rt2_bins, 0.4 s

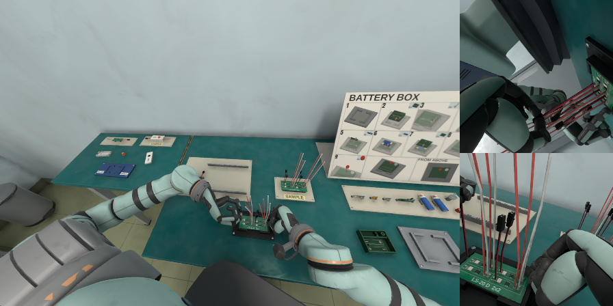R 341 53 25, -9 54 -83, 96 28 8, 0, tips 18 37 68, 14 42 105, 5 37 63. L 305 120 104, 51 -84 -20, 84 53 -12, 0, tips 14 -30 91, 15 -47 92, 5 -37 59. Base. Head 29 39. Camera 162 42 532, 55 37 -75, 47 -88 -9

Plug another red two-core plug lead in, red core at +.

0 128 128 128 128 128 128 255 128 128 128 128 128 128 128 128 128 130 127 125 123 128 88 255 128 128 128 128 128 128 128 128 128 128 128 128 128 128
